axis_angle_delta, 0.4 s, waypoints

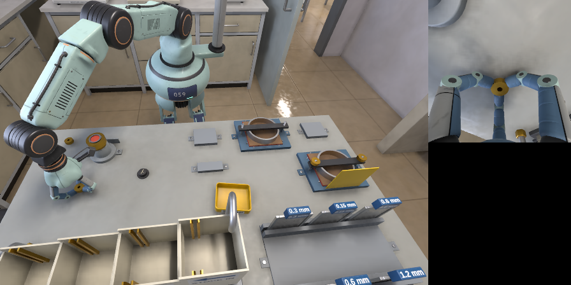R 519 -401 824, 0 0 -100, 99 12 0, 21, tips 0 -19 130, 17 9 131, -16 8 131. Base. Camera 929 -84 1457, -62 18 -76, 24 97 4

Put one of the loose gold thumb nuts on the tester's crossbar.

position: -0.1 0.9 5.2; rotation: -0.24 0.04 0.97 3.1; gripper: 0.6; thumb: 0.0 0.5 -0.3; index: -1.0 -0.5 -0.7; middle: 0.9 -0.4 -0.6
